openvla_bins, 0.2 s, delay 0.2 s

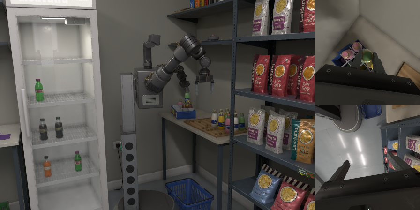R 317 -82 1894, 2 98 19, 91 -9 41, 110. L 320 -152 3008, 36 77 52, 73 12 -68, 29. Base. Camera 1499, -2 -98 -20

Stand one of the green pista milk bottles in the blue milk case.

128 128 128 128 128 128 255 128 142 130 128 128 128 44 128 128 128
